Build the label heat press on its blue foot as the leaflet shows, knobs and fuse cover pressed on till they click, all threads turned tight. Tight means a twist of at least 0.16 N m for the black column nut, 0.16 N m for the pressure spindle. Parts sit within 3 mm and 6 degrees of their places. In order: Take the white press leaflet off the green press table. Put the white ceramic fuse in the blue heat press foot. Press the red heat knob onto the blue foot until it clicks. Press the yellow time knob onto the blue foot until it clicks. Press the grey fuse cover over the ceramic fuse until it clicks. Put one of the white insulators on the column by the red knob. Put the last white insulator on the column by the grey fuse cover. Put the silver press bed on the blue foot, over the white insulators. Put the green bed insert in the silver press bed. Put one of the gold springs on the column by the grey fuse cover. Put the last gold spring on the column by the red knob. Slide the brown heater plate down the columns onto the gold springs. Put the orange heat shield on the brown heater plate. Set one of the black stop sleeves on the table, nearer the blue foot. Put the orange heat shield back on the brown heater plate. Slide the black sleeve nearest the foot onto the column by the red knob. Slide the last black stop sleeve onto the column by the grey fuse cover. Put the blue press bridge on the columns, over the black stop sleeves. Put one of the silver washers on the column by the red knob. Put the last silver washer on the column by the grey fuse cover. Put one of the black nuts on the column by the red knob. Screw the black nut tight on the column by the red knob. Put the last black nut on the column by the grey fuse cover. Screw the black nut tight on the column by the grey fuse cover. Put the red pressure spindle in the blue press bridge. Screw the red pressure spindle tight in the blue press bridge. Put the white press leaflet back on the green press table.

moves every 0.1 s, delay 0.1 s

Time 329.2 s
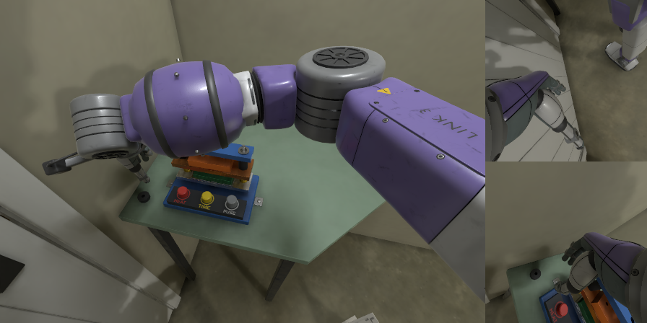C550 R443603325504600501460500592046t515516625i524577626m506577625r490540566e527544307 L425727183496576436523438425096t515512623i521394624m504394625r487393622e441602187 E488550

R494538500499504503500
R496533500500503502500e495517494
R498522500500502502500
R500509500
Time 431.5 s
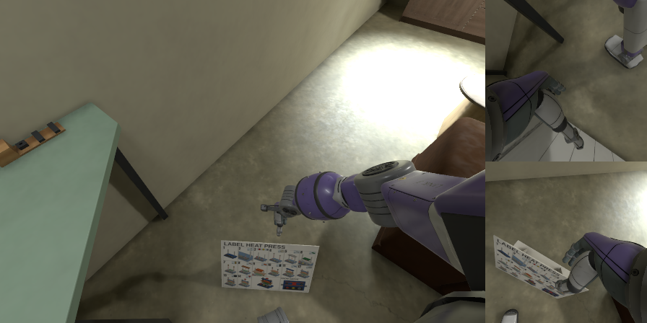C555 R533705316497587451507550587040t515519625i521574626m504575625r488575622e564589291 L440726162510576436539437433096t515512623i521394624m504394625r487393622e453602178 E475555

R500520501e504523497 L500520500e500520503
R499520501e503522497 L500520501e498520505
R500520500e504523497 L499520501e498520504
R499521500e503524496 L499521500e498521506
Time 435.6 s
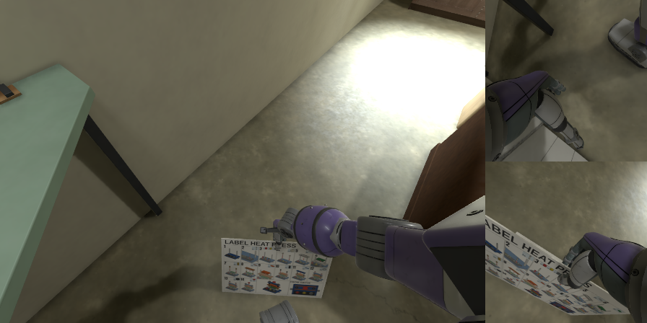C555 R532713303497588452505548588011t515532624i521558625m504559625r488557622e561598272 L443725157510577436539438432096t515512623i521394624m504394625r487393622e455600175 E475555

Rt500504500i500495500m500495500r500495500
Rt499504500i500495500m500495500r500500499
Rt499504500m500496500r500501499
Ri500498499m500497500
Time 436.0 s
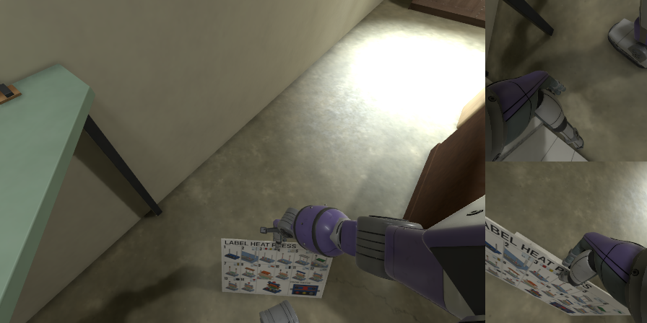C555 R532713304497588452505548588001t515537625i521553626m504553626r488554621e561598272 L443725157510577436539438432096t515512623i521394624m504394625r487393622e455600175 E475555

Rt501510496i499493497m500497498r500499500
Rt503523490i499486494m501494496r500498499
Rt505533483i498479490m501490494r500496498
Rt504531484r501496498
R500499497t504531484i497479490
R500496491503500500500
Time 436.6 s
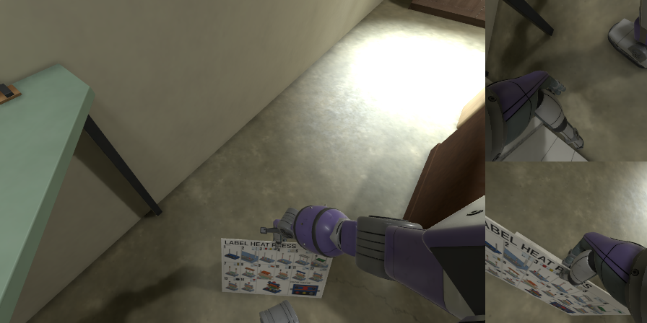C555 R532713303497588452505548588000t515540624i521551626m505552625r488553621e560598272 L443725157510577436539438432096t515512623i521394624m504394625r487393622e455600175 E475555

R500492483507500499500r500498499
R499490476509500499500
R498489473511500499500
R498489471512500499500
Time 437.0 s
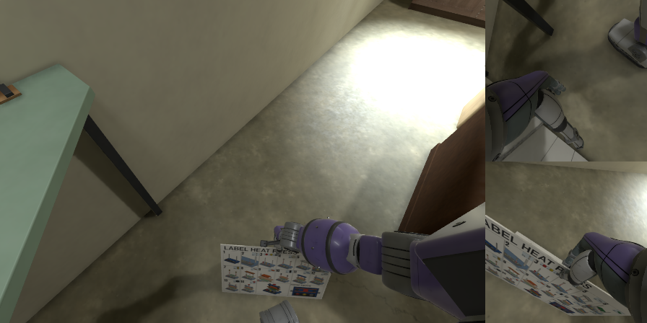C555 R532710296498592462505538592000t515540624i521551626m505552625r488553621e570598266 L443725157510577436539438432096t515512623i521394624m504394625r487393622e455600175 E475555

R499490473511500500500
R499489480508500500500
R499481488505500500500e516494490
R500467495
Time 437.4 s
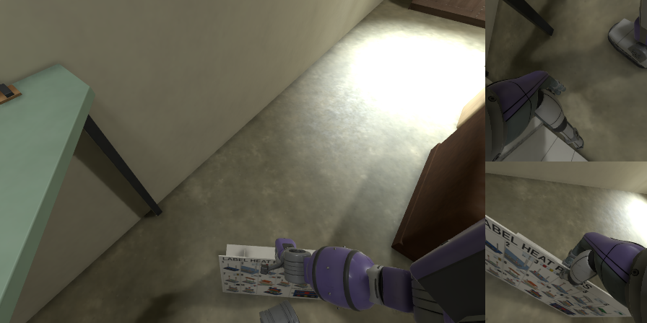C555 R531704286498597476506524597000t515540624i521551626m505552625r488552620e579597252 L443725157510576436539438432096t515512623i521394624m504394625r487393622e455600176 E475555

R500462498
R500477500
R500493499
hold
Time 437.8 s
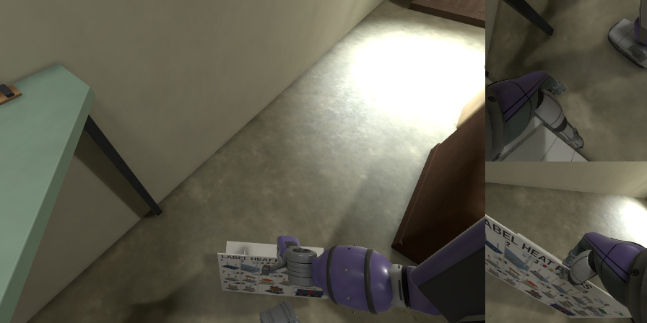C555 R531694286498597477506523597000t515540624i521551626m505552625r488552620e586594252 L443726157510577436539438432096t515512623i521394624m504394625r487393622e455600176 E475555

hold
hold
hold
R499497501 L500498500
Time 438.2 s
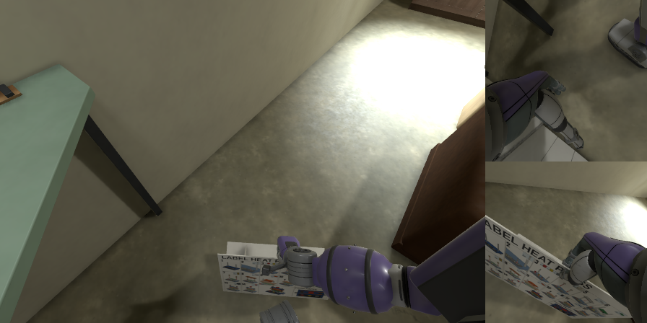C555 R531694286498597476506524597000t515540624i521551626m505552625r488552620e586594252 L443726157510577436539438432096t515512623i521394624m504394625r487393622e455600176 E475555

R499494501e499497493 L500495501e501495497
R500489501e497494487 L499491501e500491501
R500485500e496489486 L499486501e500486501
R500482501e496485487 L500482500e501482498
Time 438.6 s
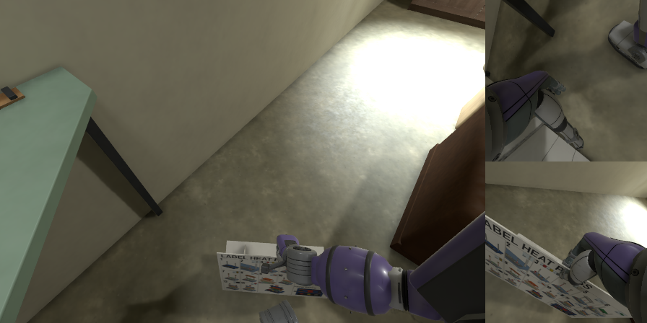C555 R531694287498597476506524597000t515540624i521551626m505552625r488552620e585595250 L442726158510577437539438432096t515512623i521394624m504394625r487393622e455601176 E475555

R499478501e497483488 L500478500e503478492
R500474500e499481488 L500475501e505475484
R500474500e500482489 L500475501e505475484
R500476500e499482490 L499476500e504477488
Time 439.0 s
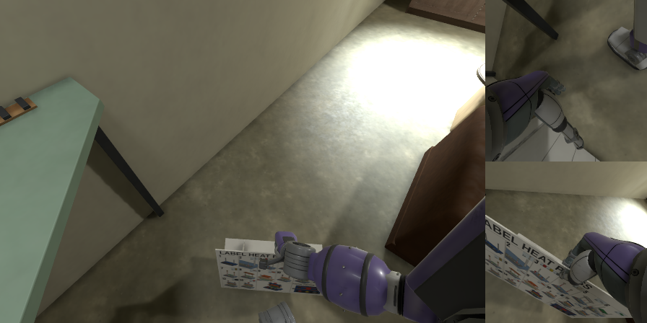C555 R530693289498597476506524597000t515540624i521551626m505552625r488552620e583597247 L441725160510577436539438432096t515512623i521394624m504394625r487393622e455601174 E475555

R499477501e498482492 L499478500e503478493
R500479500t505531484i498478489m500490495r500499500e498482493 L500480500501500500500e502480495
R500480501e498482495 L500481501e501481497
R500479501e499482494 L500479500e501480496
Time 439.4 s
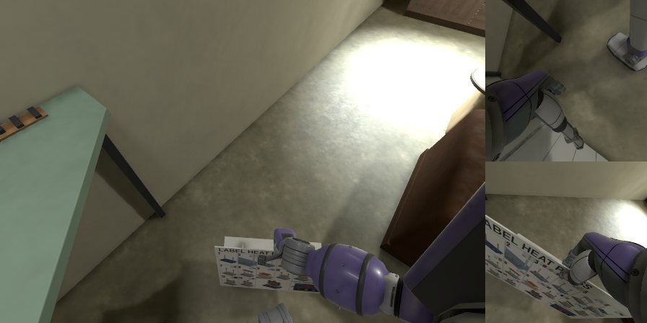C555 R529692291498597476506524597000t515540624i521551626m504552625r488552621e582598245 L440724162510577437539439431096t515512623i521394624m504394625r487393622e456600172 E475555

R500480501e498482494 L500480500e501481497
R499478500e499481494 L500479500e501480496
R500479500e499481495 L500480500e501480497
R500477501501500500500e499481495 L499479501e501479495
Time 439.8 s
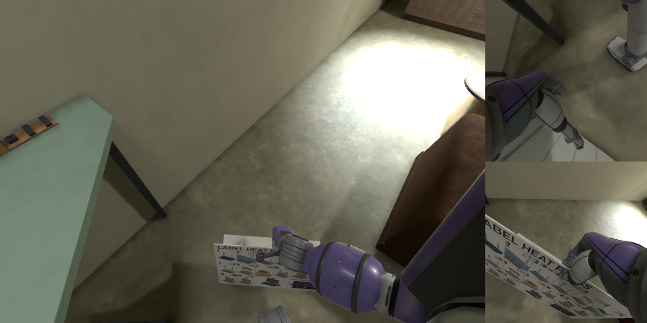C555 R528692293498597476505524597000t515539624i521551626m503551625r488552621e580598244 L439724164510577437539439431096t515512623i521394624m504394625r487393622e456599171 E475555

R500478501e499481495 L499479502e501479496
R499479500e498482495 L500480500e501480498
R500480500e497482495 L500481500e501481500
R500478501e497481495 L500479501e501480498
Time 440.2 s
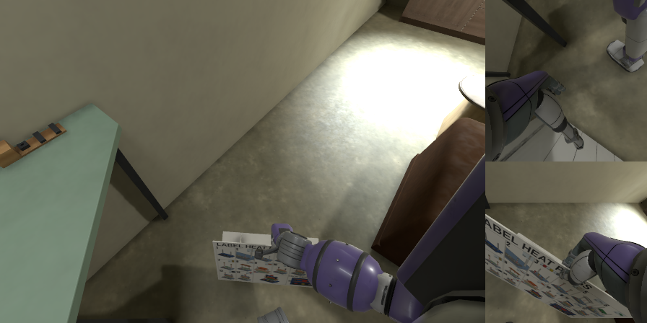C555 R527691295498597477505523597000t515539624i521551626m503551625r488552621e579600244 L438724166510577437539439431096t515512623i521394624m504394625r487393622e455600172 E475555

R500476501e498480495 L500477501e501478496
R499478501e497480496 L500479501e500479499
R499478501e496480496 L499480501e500480501
R500479500e497480495 L500480501e500480500
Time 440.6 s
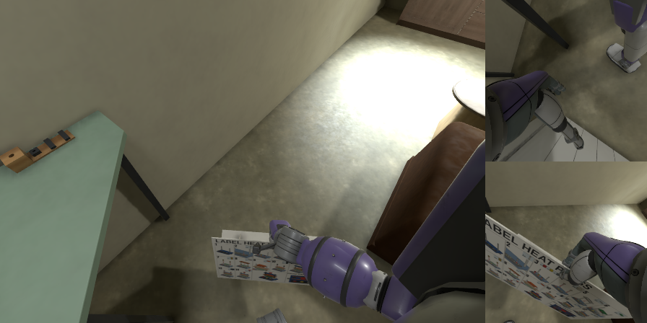C555 R525692298498597477505523597000t515539624i521551626m503551625r488552621e576601245 L437724169510577437539439431096t515512623i521394624m504394625r487393622e455601173 E475555

R500478500e497480495 L500479500500500501500e500479499
R500478501e496479495 L500479500e500479500
R500478500e495479495 L500479501e500479501
R500479500e496479494 L500479500e501479501
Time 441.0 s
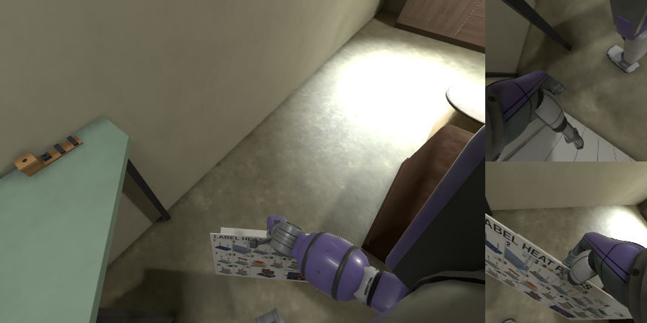C555 R524693302498597477505523597000t515539624i521551626m503551625r488552621e573603246 L435725173509577437540440431096t515512623i521394624m504394625r487393622e453602177 E475555

R500478500e495479494 L500479499e501479500
R500478499e494479493 L501479499e500479501
R501482498e493479493 L501481498e499480506
R501487497e491481494 L501485496499500499500e496483514
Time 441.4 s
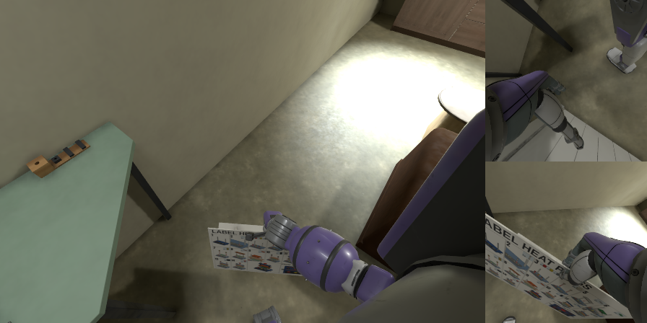C555 R521695307498597477505523597000t515539624i521551626m503551625r488552621e568605249 L433727179509577437540440431096t515512623i521394624m504394625r487393622e451604182 E475555

R501491497e492487494 L502490496e497488510
R502496496499500499500e494494493 L502494496e500494502
R502500496e497500495 L503498495e502499497
Re499501498 L500500499500500500500e500500498
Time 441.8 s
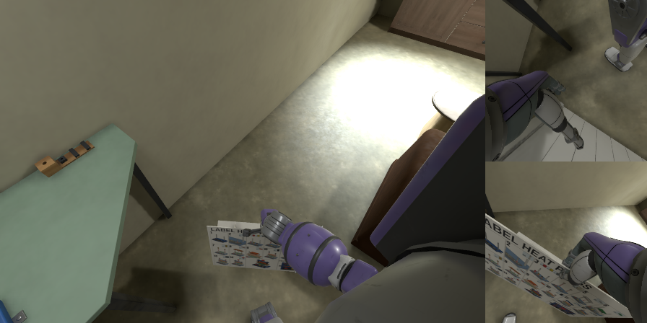C555 R520698310499597476506524597000t515539624i521551626m503551625r488552621e563605250 L432729181510577437539438432096t515512623i521394624m504394625r487393622e448605190 E475555

R499498501
hold
L499500502500500500500
R500489506
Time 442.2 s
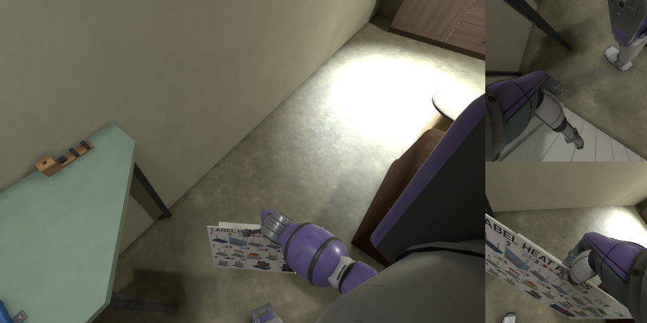C555 R520698310499597476506524597000t515539624i521551626m503551625r488552621e562605250 L432729180510577436539438432096t515512623i521394624m504394625r487393622e448604190 E475555

R499472518t504530485m502489494r500498500
R499458527499499500500
R499452532
R498452531
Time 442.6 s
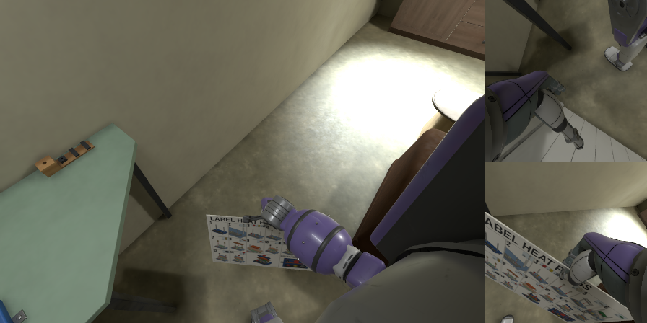C555 R520686317499597476505524597000t516539624i521551626m506551625r488552621e565604252 L432729181510576436539438432096t515512623i521394624m504394625r487393622e448604190 E475555

R498453530500498500500
R499453530i498478488m499490494r500497499e508494525
R499453530
R499452531499499501500
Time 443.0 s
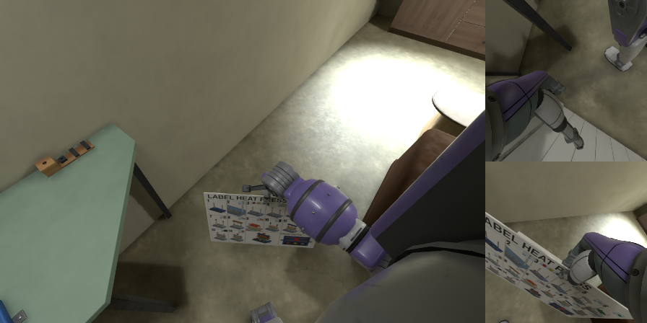C555 R520666330499597476503524597000t516539624i521551625m506551625r487551621e569602261 L432729181510576436539438432096t515512623i521394624m504394625r487393622e448604190 E475555

R499453530499498501500
R499452529
R498452529500499500500
R499452527
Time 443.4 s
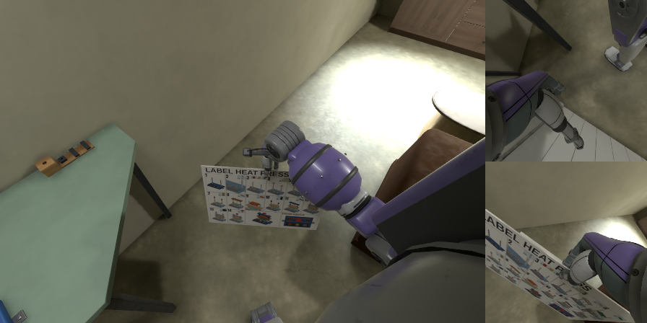C555 R519646343499597476501524597000t516539624i520551625m506551625r487550621e569599272 L432729181510576436539438432096t515512623i521394624m504394625r487393622e448604190 E475555

R499450525500499500500
R499448523
R499447520
R500448516
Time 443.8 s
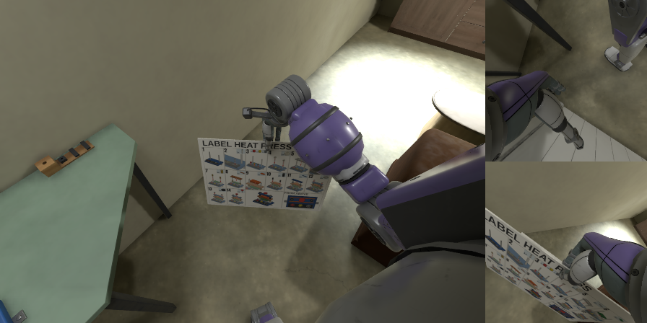C555 R519625353499597476500524597000t516539624i520551625m506551625r487550621e567595285 L432729181510576436539438432096t515512623i521394624m504394625r487393622e448604190 E475555

R500446514
R499445512
R499446510
R500444510e496473531
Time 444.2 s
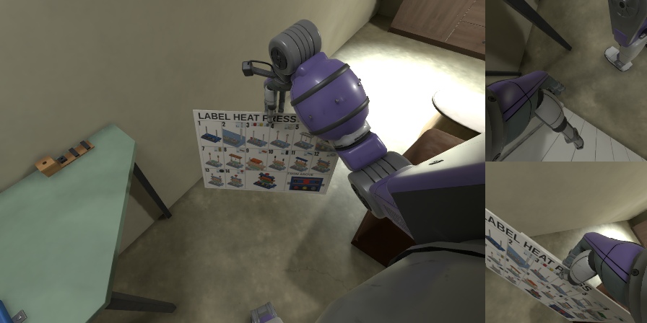C555 R519603359499597476500524597000t516539624i520551625m506551625r487550621e563588296 L432729181510576436539438432096t515512623i521394624m504394625r487393622e448604190 E475555

R500445509e507462534
R500445509499499500500e519450535
R500446509e521444531
R501445509500500500500e518442526
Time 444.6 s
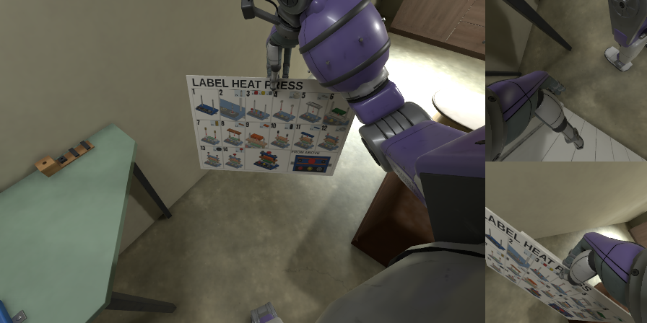C555 R518577363500597475499525597000t516539624i520551625m506551625r487550621e568567313 L432729181510576436539438432096t515512623i521394624m504394625r487393622e448604190 E475555

R500445509e512443521
R500457507e506456514
R500476504e503477507
R500493501i498478489r501497499
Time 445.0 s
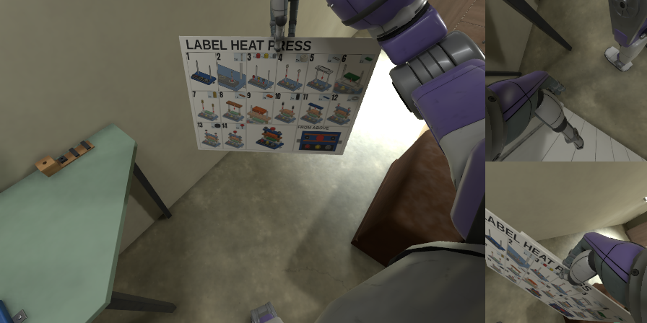C555 R519560366500597476500524597000t516539624i520551625m506551625r487550621e571550319 L432729181510577436539438432096t515512623i521394624m504394625r487393622e448604190 E475555

hold
hold
hold
hold
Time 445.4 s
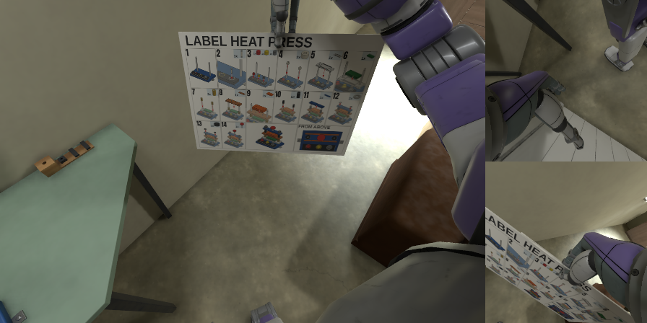C555 R519559366500597476499524597000t516539624i522551626m506551625r488550621e571548320 L432729181510577436539438432096t515512623i521394624m504394625r487393622e448604189 E475555

B500502505
B501504514
B502508524
B504511535
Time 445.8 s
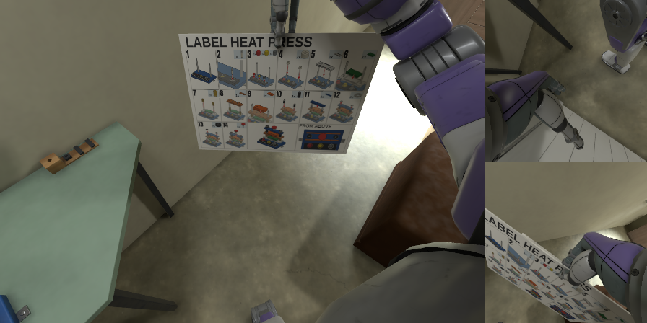C555 R519559366500597476499524597000t516539624i522551626m506551625r488550621e572548319 L431729181510577436539438432096t515512623i521394624m504394625r487393622e448604190 E475555

B504514544
B505517553
B505520561
B505522566
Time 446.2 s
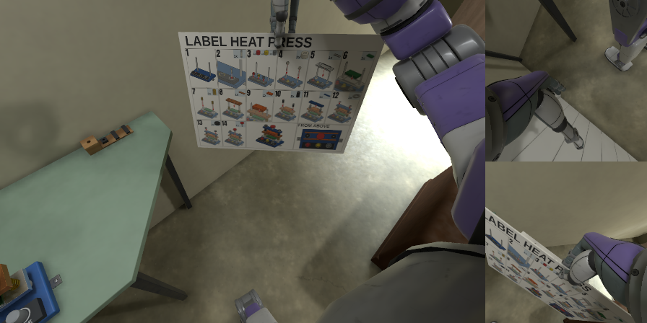C555 R519559366500597476499524597000t516539624i522551626m506551625r488550621e574548318 L432729180510576436539438432096t515512623i521394624m504394625r487393622e448604191 E475555

B505523573
B506524577
B506526581
B506526580
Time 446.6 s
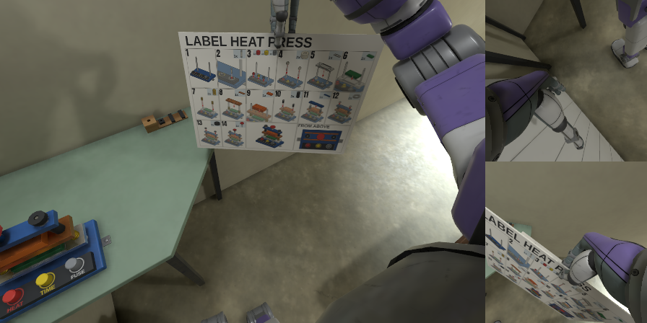C555 R519559366500597476499524597000t516539624i522551626m506551625r488550621e575548318 L432729181510576436539438432096t515512623i521394624m504394625r487393622e448604191 E475555

B506526580
B506526581
B506524576
B506523572
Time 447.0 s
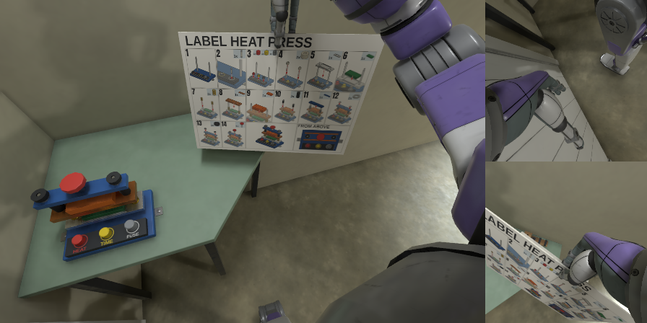C555 R519559366500597476499524597000t516539624i522551626m506551625r488550621e575548318 L432729181510576436539438432096t515512623i521394624m504394625r487393622e449604191 E475555

B505521567
B505519559
B504517551
B504514543
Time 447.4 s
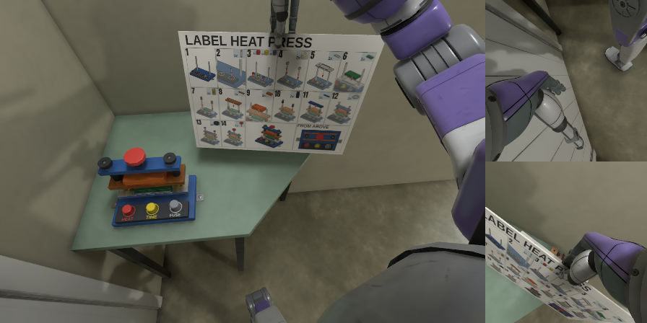C555 R519559366500597476499524597000t516539624i522551626m506551625r488550621e574548319 L432729181510577437539438432096t515512623i521394624m504394625r487393622e449604191 E475555

B503510533
B502507522
B501504512
Rr501496498
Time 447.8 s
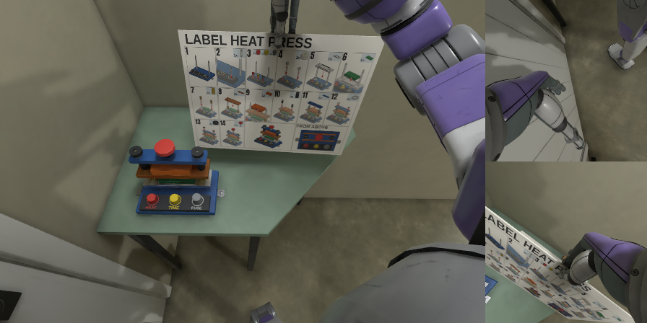C555 R519559366500597476499524597000t516539624i522551626m506551625r488550621e571548320 L432729181510577437539438432096t515512623i521394624m504394625r487393622e448604189 E475555

hold
hold
hold
hold
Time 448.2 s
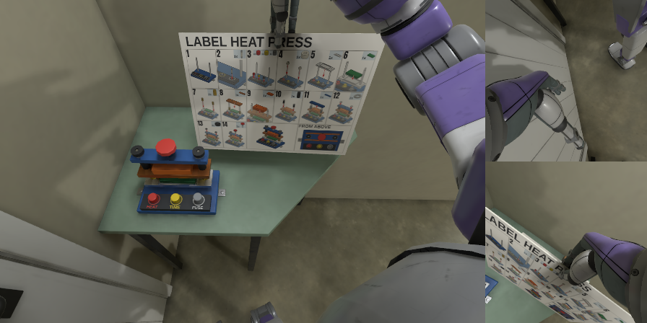C555 R519559366500597476499524597000t516539624i522551626m506551625r488549621e571548320 L432729181510577436539438432096t515512623i521394624m504394625r487393622e448604189 E475555

R488507501500499500500e498497502
R477515503500497500500e495494503
R472518504500496500500r500498499e493493504
R472518504500496500500e491493505
